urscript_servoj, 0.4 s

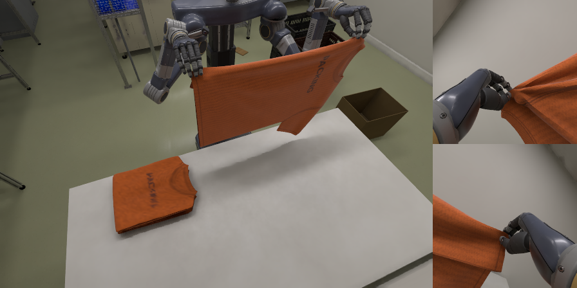R joints 56 73 -22 119 45 -80 23, 497 -303 1335, 81 1 -58, 58 0 81, 0, tips 18 48 121, 19 62 126, 4 57 125, -13 51 122, -27 53 109. L joints 20 70 12 119 24 -101 -6, 494 311 1335, 81 1 -58, -58 0 -81, 0, tips 21 -46 121, 28 -60 126, 4 -59 127, -12 -51 122, -28 -52 109. Torso joints 577. Base. Camera 1056 -438 1748, -55 19 -81, 34 94 -1
servoj([0.9778, 1.2782, -0.3863, 2.0830, 0.7930, -1.3990, 0.3943]) # right
rq_move(255) # right
set_thumb([0.018, 0.048, 0.121]) # right
set_index([0.019, 0.062, 0.126]) # right
set_middle([0.004, 0.057, 0.125]) # right
set_ring([-0.013, 0.051, 0.122]) # right
set_little([-0.027, 0.053, 0.109]) # right
servoj([0.3540, 1.2202, 0.2023, 2.0799, 0.4244, -1.7584, -0.1117]) # left
rq_move(255) # left
set_thumb([0.021, -0.046, 0.121]) # left
set_index([0.028, -0.060, 0.126]) # left
set_middle([0.004, -0.059, 0.127]) # left
set_ring([-0.012, -0.051, 0.122]) # left
set_little([-0.028, -0.052, 0.109]) # left
set_torso([0.577])
set_base([0.000, 0.000, 0.0000])

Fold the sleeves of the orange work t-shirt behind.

servoj([0.9794, 1.2998, -0.3705, 2.0790, 0.8071, -1.4142, 0.4000]) # right
set_thumb([0.020, 0.072, 0.107]) # right
set_index([0.019, 0.038, 0.116]) # right
set_middle([0.005, 0.047, 0.120]) # right
servoj([0.3584, 1.2394, 0.2050, 2.0803, 0.4292, -1.7649, -0.1104]) # left
set_thumb([0.020, -0.072, 0.106]) # left
set_index([0.020, -0.038, 0.117]) # left
set_middle([0.004, -0.046, 0.120]) # left
